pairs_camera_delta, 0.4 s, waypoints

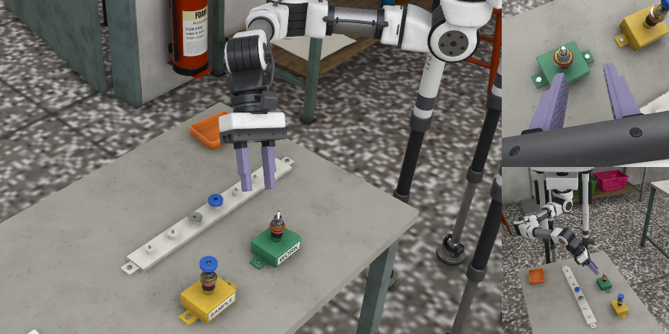R 13 28 1227, 9 99 -4, -82 5 -56, 38. Base. Camera 909, 4 -78 -62

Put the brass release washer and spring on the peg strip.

position x=+22 y=+13 z=-15 rotation rx=-4.7 ry=+26.5 rz=+7.1
